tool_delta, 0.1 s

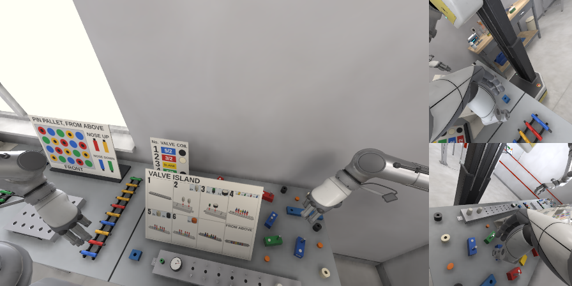R 334 575 260, 1 100 0, -93 1 -37, 26, tips 15 29 134, 26 72 136, 7 72 135, -11 43 71. L -417 566 201, 0 100 0, -85 0 53, 45, tips 14 -20 134, 26 -81 136, 6 -81 135, -11 -44 71. Base. Head 11 43. Camera 768, 0 69 73, 100 0 0

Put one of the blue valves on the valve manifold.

R513509528500500471519t498489500i500511500m500511500r500500500 L500500500500500500500t500501500i500500500m500499500r500500500 B500500500
